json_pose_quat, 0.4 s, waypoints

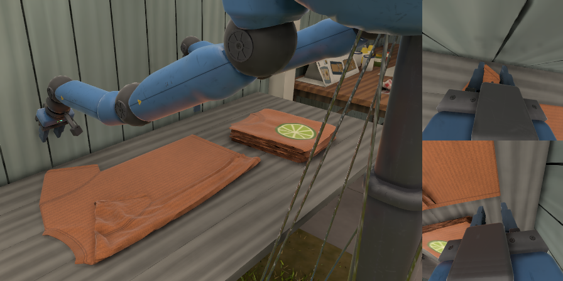R 720 -245 134, 0 0 -100, 100 0 0, 37. L 847 251 138, 60 0 -80, 0 -100 0, 37. Base. Camera -299 724 652, 62 -66 -42, -72 -69 0
{"right": {"position": [0.720, -0.245, 0.134], "rotation": [0.000, 0.709, 0.706, 0.001], "gripper": 0.037}, "left": {"position": [0.847, 0.251, 0.138], "rotation": [0.001, -0.948, 0.000, -0.318], "gripper": 0.037}, "base": [0.000, 0.000, 0.000]}

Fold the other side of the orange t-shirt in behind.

{"right": {"position": [0.720, -0.245, 0.031]}, "left": {"position": [0.847, 0.251, 0.036]}}
